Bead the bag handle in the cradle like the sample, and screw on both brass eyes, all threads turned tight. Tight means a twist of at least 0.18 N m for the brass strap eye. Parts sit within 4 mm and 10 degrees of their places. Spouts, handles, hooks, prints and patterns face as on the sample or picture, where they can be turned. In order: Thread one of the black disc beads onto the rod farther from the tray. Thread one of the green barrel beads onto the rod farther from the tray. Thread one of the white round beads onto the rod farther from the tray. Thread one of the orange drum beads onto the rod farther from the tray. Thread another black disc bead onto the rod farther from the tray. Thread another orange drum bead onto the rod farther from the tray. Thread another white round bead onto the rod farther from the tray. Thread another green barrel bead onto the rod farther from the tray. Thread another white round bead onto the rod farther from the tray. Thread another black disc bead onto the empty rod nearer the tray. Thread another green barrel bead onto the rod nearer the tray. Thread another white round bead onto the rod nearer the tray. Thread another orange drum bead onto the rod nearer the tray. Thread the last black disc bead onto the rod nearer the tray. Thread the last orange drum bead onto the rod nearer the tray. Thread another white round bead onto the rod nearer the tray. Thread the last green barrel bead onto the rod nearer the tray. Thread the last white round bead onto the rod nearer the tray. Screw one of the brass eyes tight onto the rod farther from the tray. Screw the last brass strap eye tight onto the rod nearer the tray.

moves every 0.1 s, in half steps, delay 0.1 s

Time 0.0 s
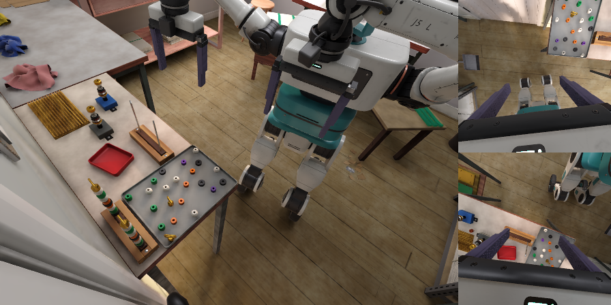C553 R473601395500600500587500451128e476552468 L546595346500600500413500549128e618541330

hold
R500496500 L500496500
R500484500e500482500 L500482500e500482500
R500466500e500466500 L500466500e500464500
R500454500e500456500 L501456502e500456500
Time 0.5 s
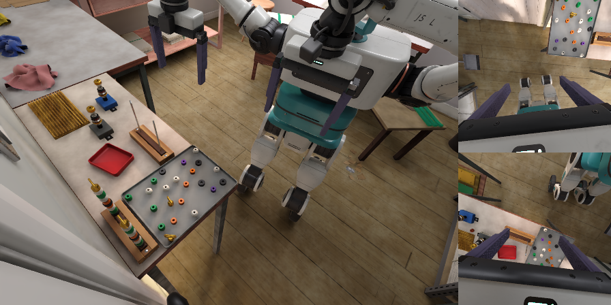C553 R473597395500600500587500451128e476548468 L546590346500600500413500549128e618537330

R500448500e502454499 L501448502e500456503
R500452500e502454499 L500450500e500458503
R500458500e502458499 L500458500e498460501
R500464500e500462500 L499464498e499462498
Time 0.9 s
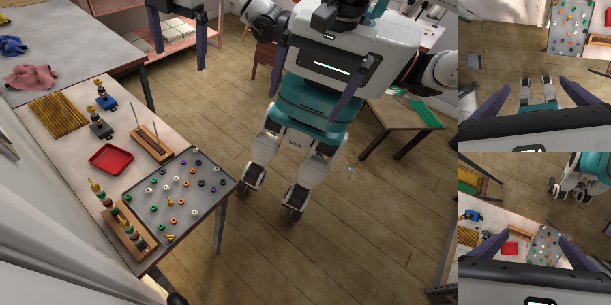C553 R473586395500600500587500451128e477538468 L546580346500600500413500549128e618527331

R500462500e498462501 L499464498e500460500
R500464500e498462501 L500464500e500460500
R500472500e497466503 L501472502e500464497
Re497482503 L500486500e502480496
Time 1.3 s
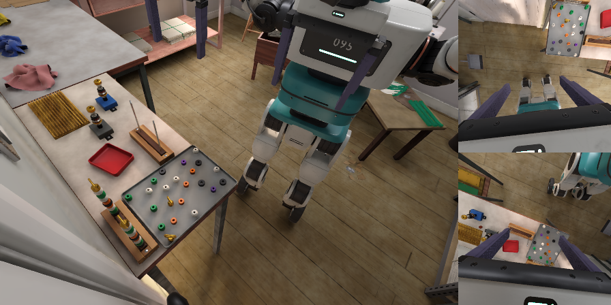C553 R473579395500600500587500451128e476529468 L546572346500600500413500549128e618519330

R500498500
hold
hold
hold
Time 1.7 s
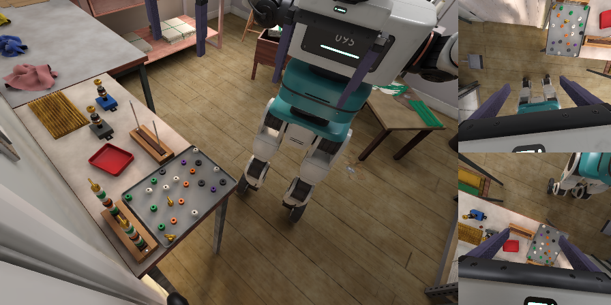C553 R473579395500600500587500451128e476529468 L546572346500600500413500549128e618518330

L513500494
L527500485
L539500474
L547500469
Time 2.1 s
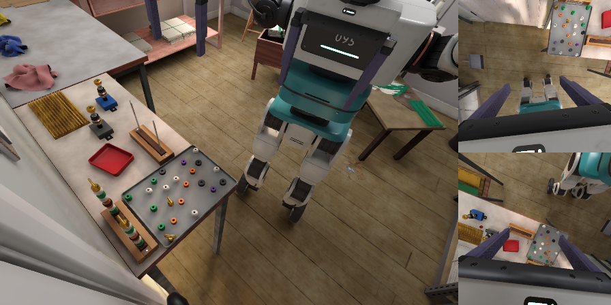C553 R473579395500600500587500451128e476529468 L551572343500600500413500549128e624519328

L555500468
L559500464e561504484
L564500460
L566498461
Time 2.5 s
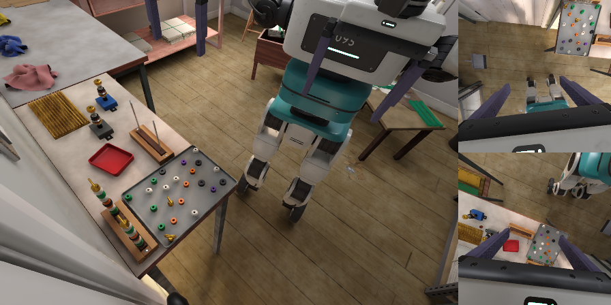C553 R473579395500600500587500451128e476529468 L564572335499600500413499549128e637520323

L564500460
L561500463
L556500467
L550498469e547510499
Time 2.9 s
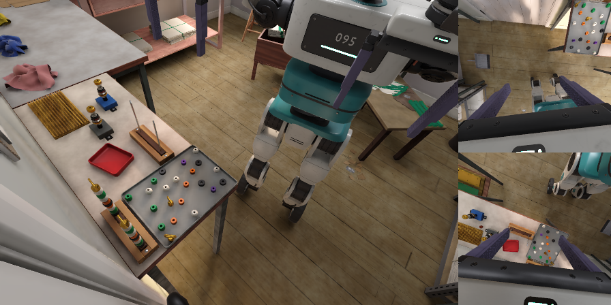C553 R473578395500600500587500451128e476529468 L578572327499600500413499549128e650525320

L540500476e537506502
L531500481
L516500488
hold
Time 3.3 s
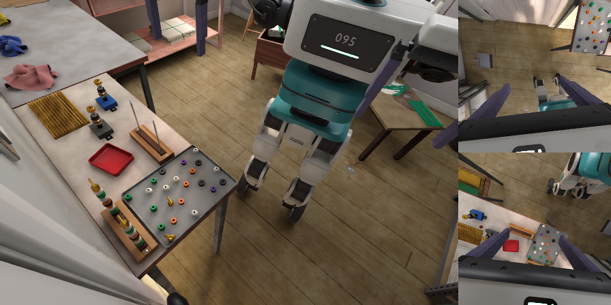C553 R473578395500600500587500451128e476529468 L585572322500600500413500549128e657526320

hold
hold
hold
R498500501500502500500
R494502502500508500500
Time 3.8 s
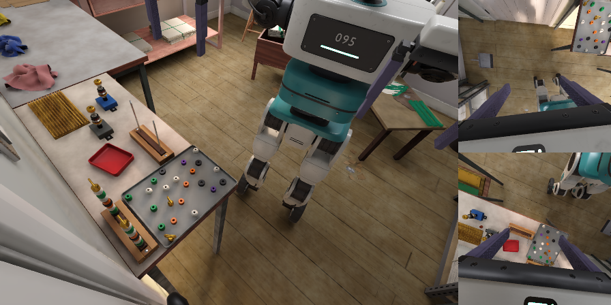C553 R473578395500600500587500450128e476529468 L585572322500600500413500549128e657526320

R488504505497514500500
R485504508494522500500
R481506511493530498500e500514521
R476510513493538498500e500516524
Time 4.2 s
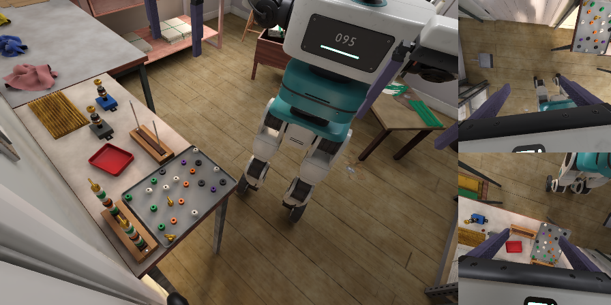C553 R470579397500600497579498439128e476532472 L585572322500600500413500549128e657526320

R474514512492544497500e498524525
R472518514492550494500e497532527
R471522512491554492500e495536525
R470526511492558491500e495540525
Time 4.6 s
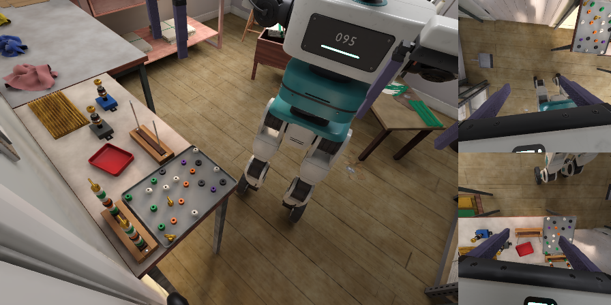C553 R465583400502600490553491415128e475539478 L585572322500600500413500549128e657526320

R473530508491562489500e493546522
R476536500491564487500e492552521
R479540494491564484500
R484542488493566482500
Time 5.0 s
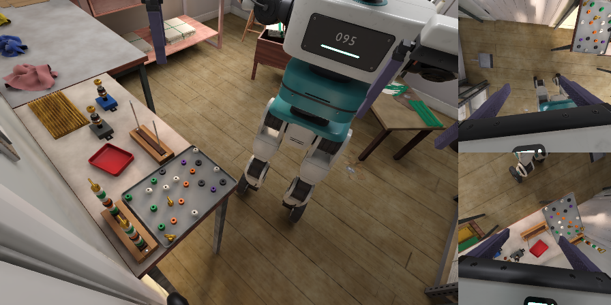C553 R459590401505598481506481402128e473551482 L585572322500600500413500549128e657526320

R490544477494566481500e486556496
R496544469494562478500e483558486
R501542459496560477500e481556482
R508540451497560479500
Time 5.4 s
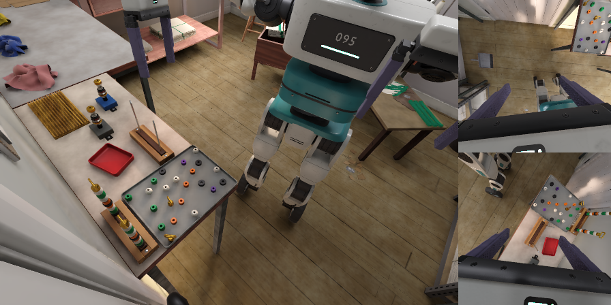C553 R457600395509596473456480412128e470563480 L585572322500600500413500549128e657526320

R514536443500558479500e483546465 Le500500500
R518530436500554479500e480542456
R522524425500554482500e478536447
R526522427501550483500e481522445 L500500500
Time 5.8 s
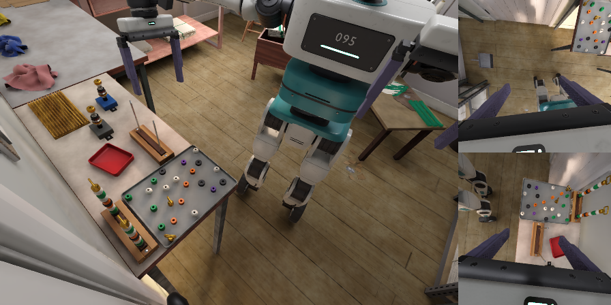C553 R460607382512594468421489439128e465572470 L585572322500600500413500549128e657526320

R529512430501546486500e484512445
R530506431502544487500e485506444
R531504435502540490500e488500447
R528500438500538494500e491494450
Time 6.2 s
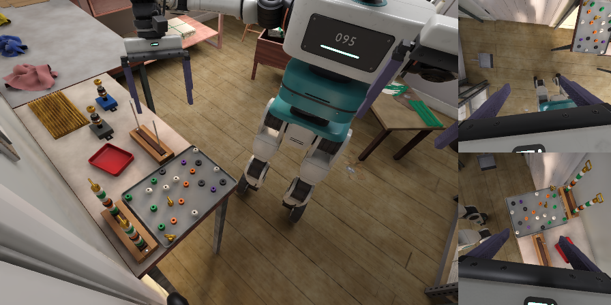C553 R466610366510593466405499470128e462574457 L585572322500600500413500549128e657526320

R528494444500534497500e492486448
R525492449500532497500e495484451
R521490455499530498500e496480459
R518492460498526501500e497476463
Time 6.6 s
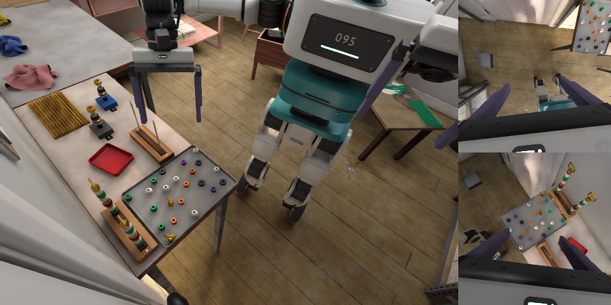C553 R472609354503594465400502495128e461570447 L585572322500600500413500549128e657526320

R515490466498524501500e498484464
R513490473498520501500e502484472
R510492478498516501500e501482480
R508492482497512503500e501486486
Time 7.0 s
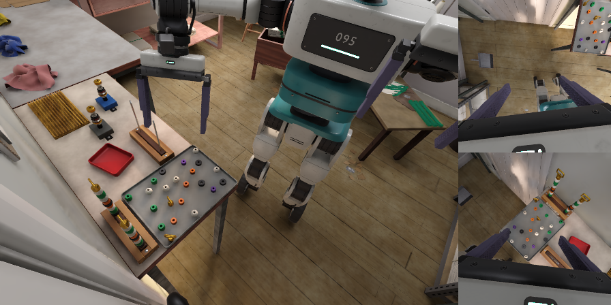C553 R475607347496593464401501513128e461566440 L585572322500600500413500549128e657526320

R505494488498508501500e501490492
R502496493497506500500
hold
R500500500500500500500 L500500500
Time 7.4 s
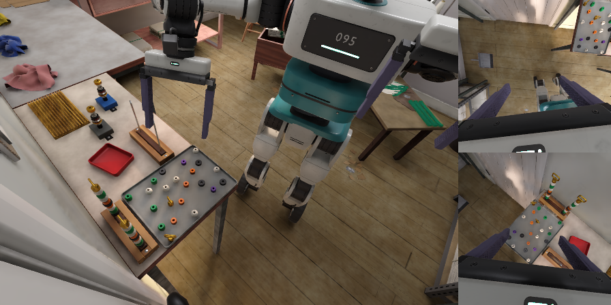C553 R476606344493593463402500519128e461565439 L585572322500600500413500549128e657526320

hold
hold
R505520509500510500460
R511544519500522500460
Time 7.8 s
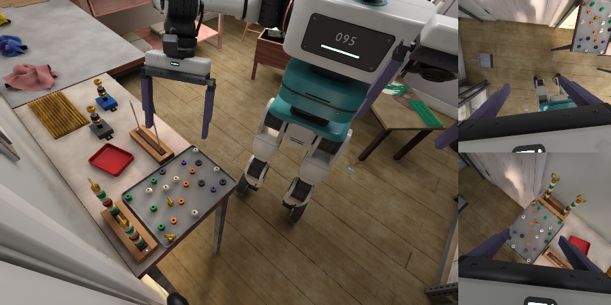C553 R476606344492593463402500520128e461565439 L585572322500600500413500549128e657526320

R517566528500532500460
R520580533500540500500
R522586537500542500460
R522588537500544500460
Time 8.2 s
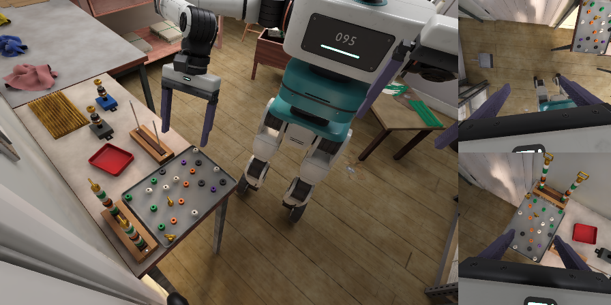C553 R480622351483593466411500545088e461570441 L585572322500600500413500549128e657526320

R522586537500544500460
R523586536502544499460e503528482
R523586536502544499460e503530479
R522580534500540500469
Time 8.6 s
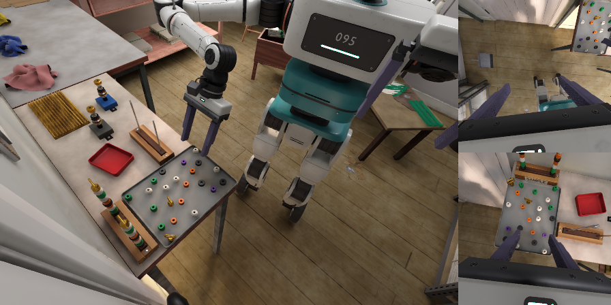C553 R485641359473593474430500572052e461577438 L585572322500600500413500549128e657526320

R517562528500532500500
R511542519500522500500
R506522510500512500500
hold
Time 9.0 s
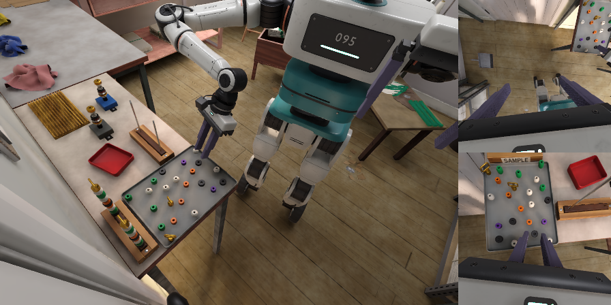C553 R489653364468593480447500585031e462583435 L585572322500600500413500549128e657526320

hold
R500500500
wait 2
R493516495
R488532492
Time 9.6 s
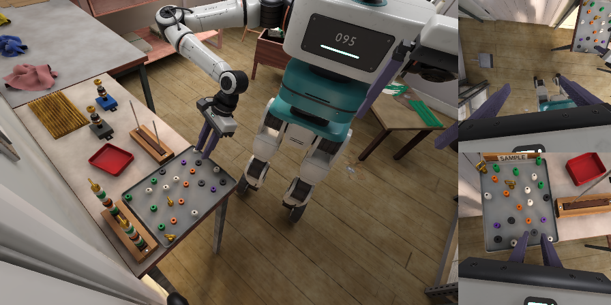C553 R488655364468593481448500586031e463583435 L585572322500600500413500549128e657526320

R488538492
R488536492
R489532494
R492526494
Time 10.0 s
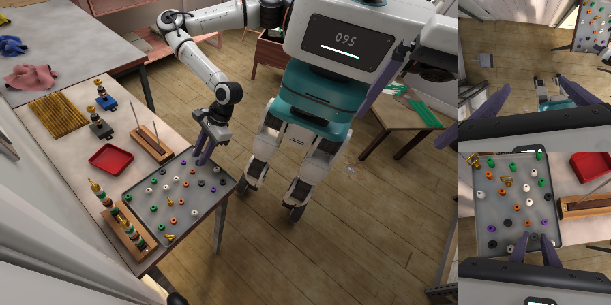C553 R485663362468593481448500585031e463586435 L585572322500600500413500549128e657526320

R495514497
R499504498
R500500500
R500500500500500500485
hold
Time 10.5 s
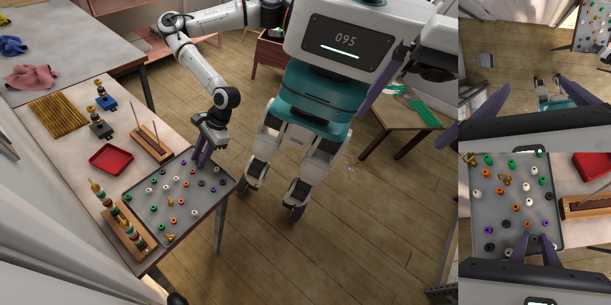C553 R485665362468593481448500585031e463587435 L585572322500600500413500549128e657526320

hold
hold
hold
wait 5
R505476506
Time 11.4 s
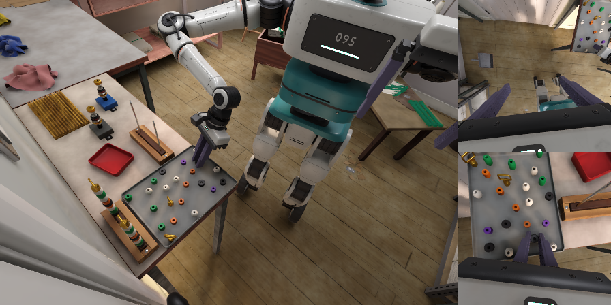C553 R485665362468593481448500585020e463587435 L585572322500600500413500549128e657526320

R506452513
R483438526e489464536
R452434536e487452564
R434438539
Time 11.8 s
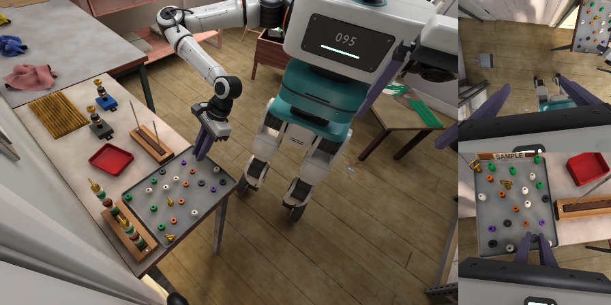C553 R482654366468593480448500585020e461580443 L585572322500600500413500549128e657526320

R428446539
R425448539
R424446540
R424446540
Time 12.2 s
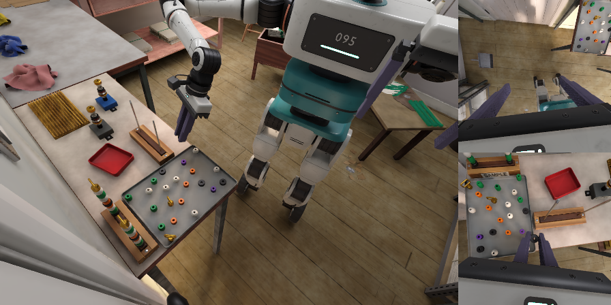C553 R466642375468593481448500585020e463573461 L585572322500600500413500549128e657526320

R424448540
R424448540
R425448539
R425448539500500500500
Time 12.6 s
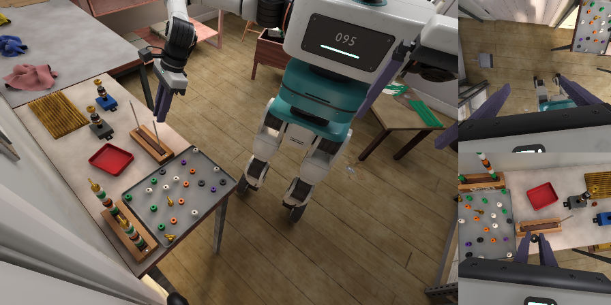C553 R449630384468593480448500585020e467569474 L585572322500600500413500549128e657526320

R429450538
R443460529
R459472520
R479486510
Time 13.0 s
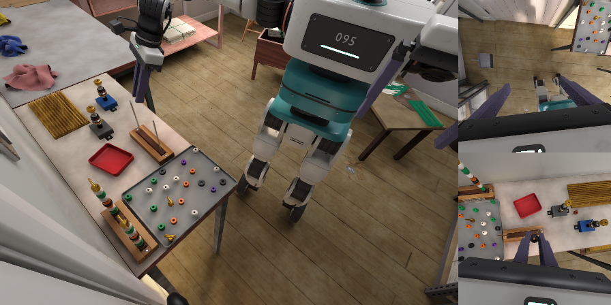C553 R435620392469593480448501585020e469567479 L585572322500600500413500549128e657526320

hold
R500500500
hold
R497502500
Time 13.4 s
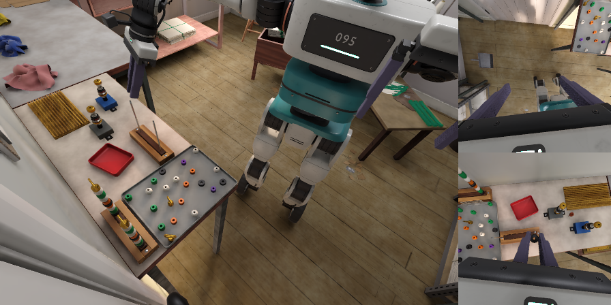C553 R434619392468593480448500585020e469567479 L585572322500600500413500549128e657526320

R485508492
R476514484
R481516487
R490514495
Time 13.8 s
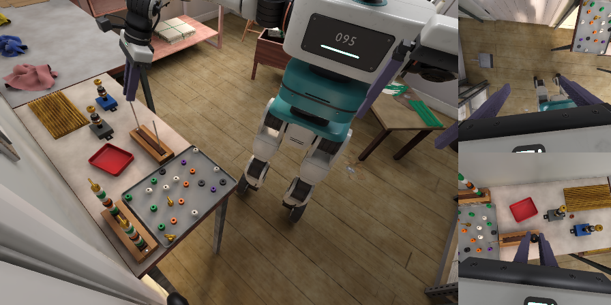C553 R430621390468593481448500585020e468568476 L585572322500600500413500549128e657526320

R497516500
R500524500
R500538500
R500556500
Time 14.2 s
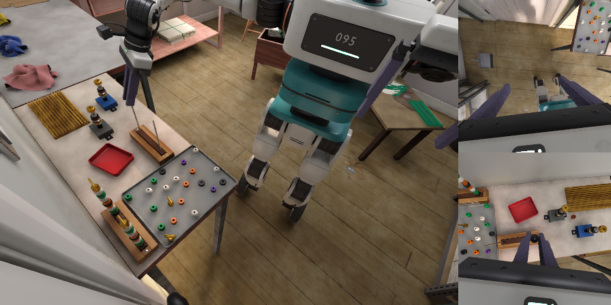C553 R430627390468593481448500585020e468568476 L585572322500600500413500549128e657526320

R500576500
R500592500
R500596500
R500592500
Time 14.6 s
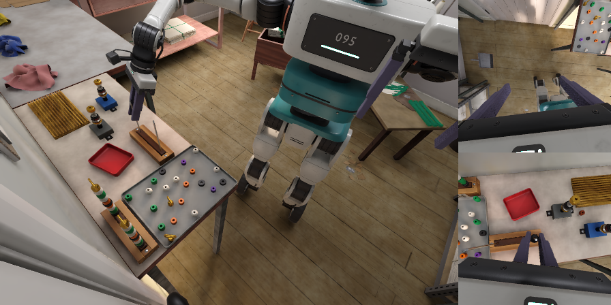C553 R430646390468593481448500585020e467570475 L585572322500600500413500549128e657526320

R503574500
R503552500
R500526500
R500508500
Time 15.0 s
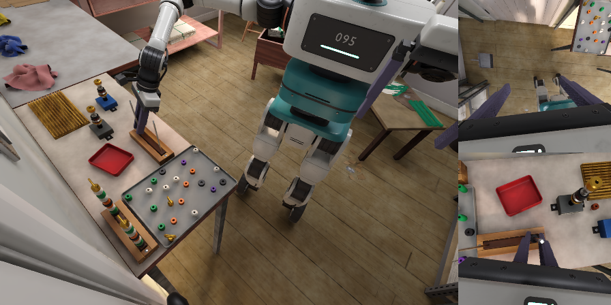C553 R430658390468593480448500585020e466572473 L585572322500600500413500549128e657526320

hold
hold
R500498500500500500511
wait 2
R500500500
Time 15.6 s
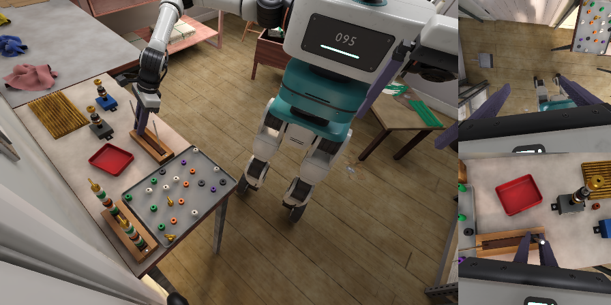C553 R430658390468593480448500585028e466572473 L585572322500600500413500549128e657526320

hold
hold
R512494505
R532480515
R556472509
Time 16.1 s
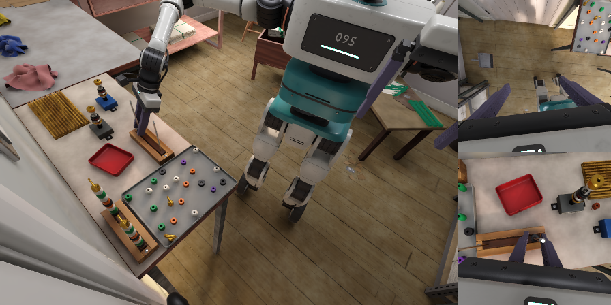C553 R432657391468593480448500585031e467571475 L585572322500600500413500549128e657526320

R579472487
R588476463
R587482448e479512449
R581488435e475516426
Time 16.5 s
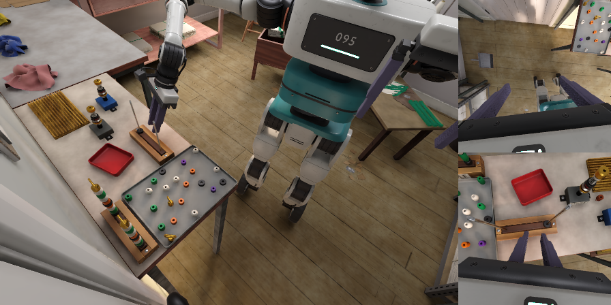C553 R449651386468593480448500585031e466572471 L585572322500600500413500549128e657526320

R569490421e475518408
R554496413
R535500403
R517506398
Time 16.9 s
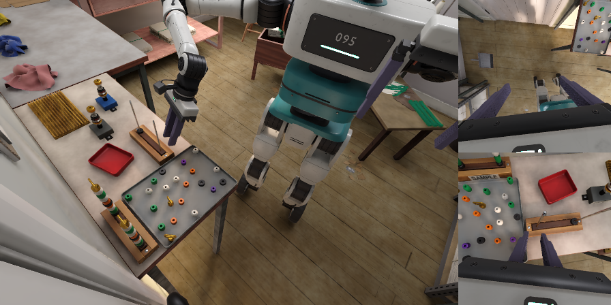C553 R463650368468593481448500585031e461576449 L585572322500600500413500549128e657526320

R501508395
R491508396
R487508394
R484510394
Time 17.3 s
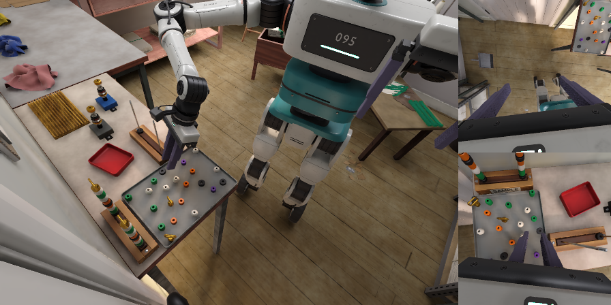C553 R463651345468593481448500585031e463580427 L585572322500600500413500549128e657526320

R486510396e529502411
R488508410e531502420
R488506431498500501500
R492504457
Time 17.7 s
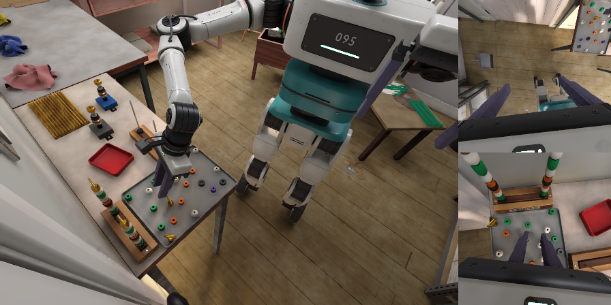C553 R460653324468593482448499586031e470581409 L585572322500600500413500549128e657526320

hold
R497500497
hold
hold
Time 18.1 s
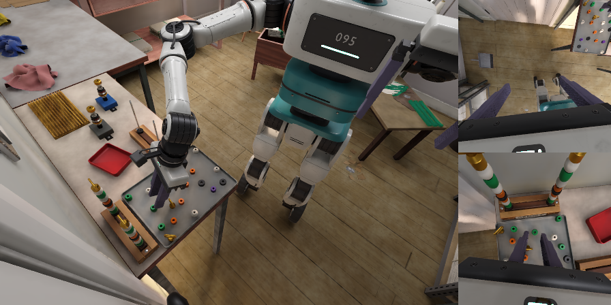C553 R459654320468593481448500586031e471582407 L585572322500600500413500549128e657526320

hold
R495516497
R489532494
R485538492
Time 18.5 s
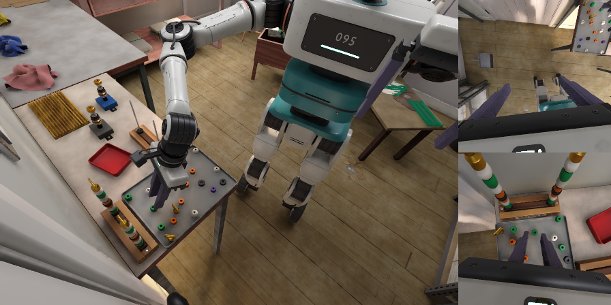C553 R458656320468593481448500586031e472583406 L585572322500600500413500549128e657526320

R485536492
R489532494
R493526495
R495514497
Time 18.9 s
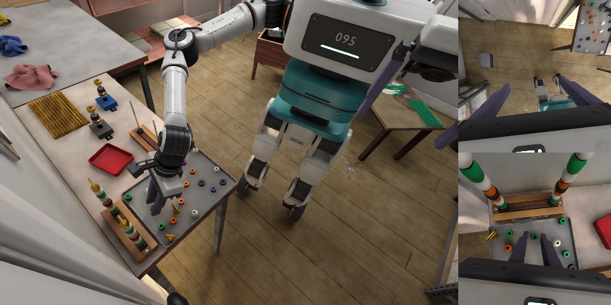C553 R455664318468593481448500586031e473586405 L585572322500600500413500549128e657526320

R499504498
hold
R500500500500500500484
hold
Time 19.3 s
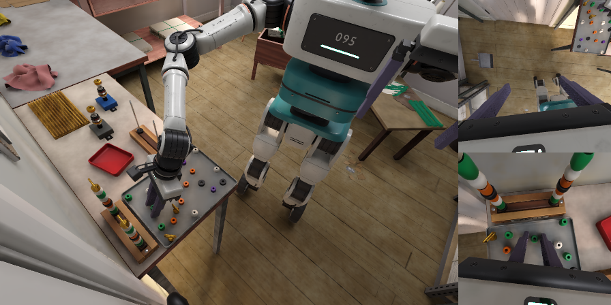C553 R455665318468593481448500586031e474587405 L585572322500600500413500549128e657526320

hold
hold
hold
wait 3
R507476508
